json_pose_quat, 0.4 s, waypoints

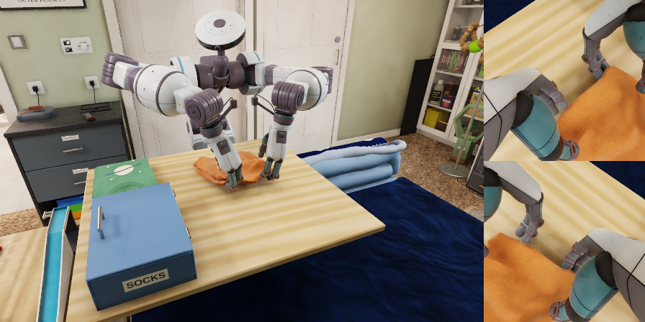R 840 -217 919, -54 8 -84, 83 20 -52, 62, tips 21 17 153, 30 99 154, 6 99 154. L 836 -80 918, -55 -9 -83, -82 22 53, 62, tips 22 -17 153, 30 -99 154, 6 -99 154. Base. Camera 1661 -479 1407, -83 32 -46, 37 93 -2
{"right": {"position": [0.840, -0.217, 0.919], "rotation": [0.244, -0.615, -0.736, 0.147], "gripper": 0.062, "thumb": [0.021, 0.017, 0.153], "index": [0.030, 0.099, 0.154], "middle": [0.006, 0.099, 0.154]}, "left": {"position": [0.836, -0.080, 0.918], "rotation": [0.255, 0.606, -0.739, -0.146], "gripper": 0.062, "thumb": [0.022, -0.017, 0.153], "index": [0.030, -0.099, 0.154], "middle": [0.006, -0.099, 0.154]}, "base": [0.000, 0.000, 0.000]}

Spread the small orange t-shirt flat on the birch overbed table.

{"right": {"position": [0.842, -0.227, 0.978], "rotation": [0.176, -0.642, -0.740, 0.096], "thumb": [0.021, 0.016, 0.153], "index": [0.030, 0.100, 0.155], "middle": [0.005, 0.100, 0.154]}, "left": {"position": [0.839, -0.071, 0.975], "rotation": [0.183, 0.634, -0.745, -0.099], "thumb": [0.022, -0.016, 0.154], "middle": [0.006, -0.100, 0.155]}}
